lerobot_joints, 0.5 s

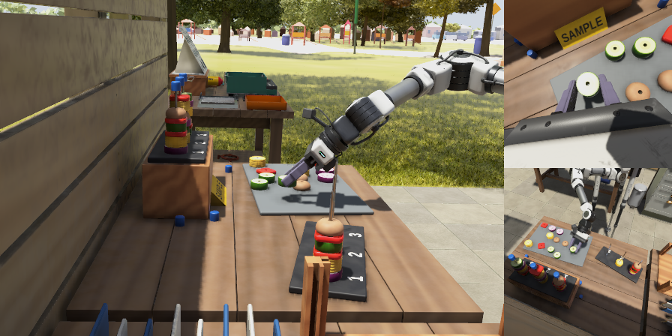R joints 71 101 -104 97 -126 54 75, 859 -297 63, 61 -36 -71, -51 -86 0, 40. Torso joints 570. Base. Camera 1359 780 403, -34 -90 -26, -94 34 3
{"j1.pos": 70.6, "j2.pos": 101.0, "j3.pos": -104.4, "j4.pos": 96.8, "j5.pos": -125.6, "j6.pos": 54.3, "j7.pos": 74.7, "grip.pos": 37, "t1.pos": 570.3, "forward.pos": 0.0, "left.pos": 0.0, "turn_left.pos": 0.0}

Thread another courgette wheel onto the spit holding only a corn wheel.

{"j1.pos": 68.4, "j2.pos": 106.0, "j3.pos": -99.2, "j4.pos": 98.7, "j5.pos": -119.4, "j6.pos": 60.0, "j7.pos": 74.6, "grip.pos": 33, "t1.pos": 570.2, "forward.pos": -0.1, "left.pos": 0.1, "turn_left.pos": 0.0}
